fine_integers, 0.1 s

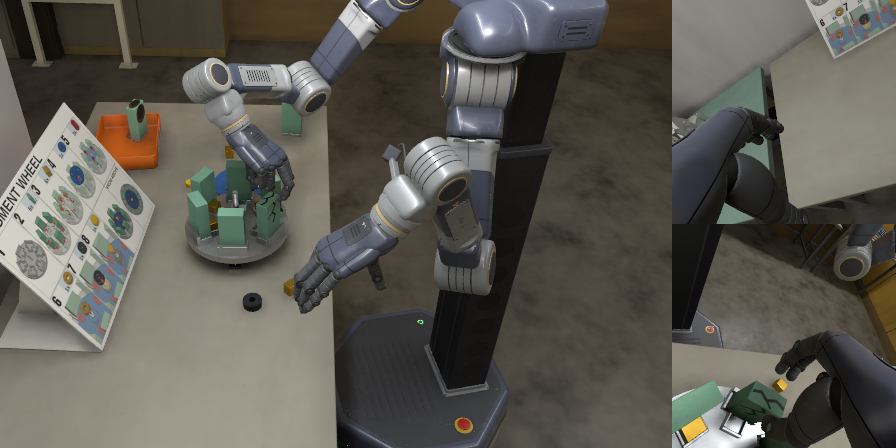R 394 34 176, 0 0 -100, -75 66 0, 46, tips 15 16 124, 24 77 126, 6 78 125, -10 40 66, -22 39 59. L 341 420 274, 0 0 -100, -100 0 0, 96, tips 15 12 123, 21 -106 124, 4 -106 125, -13 -107 122, -28 -104 102. Base. Camera 527 1099 987, -19 -74 -64, -98 22 4
39422,3361,17578,12979,-28583,32,4644,1491,1610,12448,2351,7727,12581,650,7780,12539,-964,3995,6573,-2166,3859,5920,34072,42024,27405,22202,-22219,51,9600,1503,1200,12308,2110,-10567,12423,401,-10620,12530,-1255,-10690,12154,-2815,-10436,10222,0,0,0

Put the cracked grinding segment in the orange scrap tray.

39567,3228,14765,12963,-28573,44,4688,1496,1611,12449,2347,7808,12576,646,7815,12535,-966,3999,6559,-2164,3884,5841,34076,42033,27398,22203,-22218,42,9600,1502,1196,12309,2112,-10564,12424,401,-10617,12530,-1257,-10691,12154,-2816,-10435,10223,2,-3,-1
